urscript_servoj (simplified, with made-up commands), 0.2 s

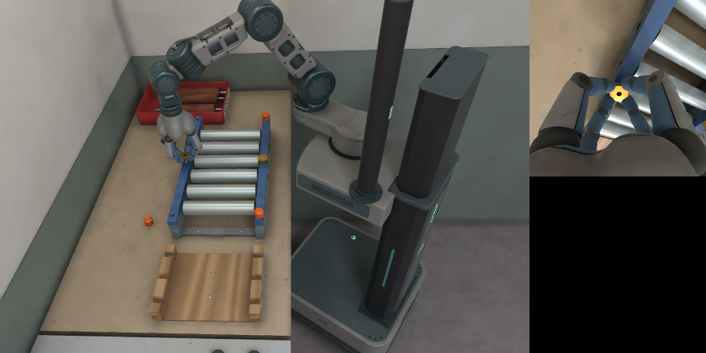R joints 3 -61 26 92 0 62 -137, 450 343 112, 0 0 -100, -97 -25 0, 21, tips 0 -18 157, 21 0 157, 0 23 157, -19 0 157. Torso joints 587. Base. Camera -333 914 933, 45 -54 -71, -80 -60 -5
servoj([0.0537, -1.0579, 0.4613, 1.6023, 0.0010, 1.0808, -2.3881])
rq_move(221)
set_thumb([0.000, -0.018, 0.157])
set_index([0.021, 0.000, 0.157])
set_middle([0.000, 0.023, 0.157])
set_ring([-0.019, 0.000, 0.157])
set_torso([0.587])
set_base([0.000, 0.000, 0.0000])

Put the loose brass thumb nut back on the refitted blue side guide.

servoj([0.0561, -1.0609, 0.4682, 1.6103, 0.0011, 1.0641, -2.3873])
rq_move(244)
set_thumb([0.000, 0.003, 0.145])
set_index([-0.011, 0.001, 0.137])
set_middle([0.002, -0.010, 0.137])
set_ring([0.010, 0.001, 0.139])
set_base([0.000, 0.000, 0.0002])
